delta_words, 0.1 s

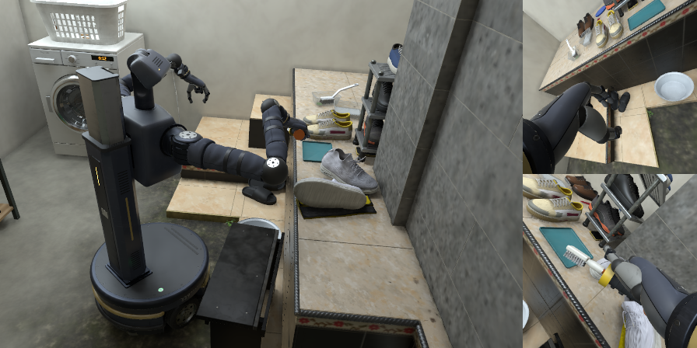R 194 730 1446, 20 98 5, 91 -20 37, 0, tips 66 96 78, 21 45 90, 5 41 84, -11 40 79, -29 45 71. L -276 728 1846, 0 100 0, -95 0 -30, 50, tips 15 -14 124, 23 -79 125, 6 -79 125, -10 -40 66, -22 -39 60. Base. Camera 1564, 3 53 85, 100 -6 0

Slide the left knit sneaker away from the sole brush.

R up 1t498499502i500498495m500500494r500500495l500500498 L right 0 close 1t500499500i500500500m500500500r500500500l500500500 B502500492
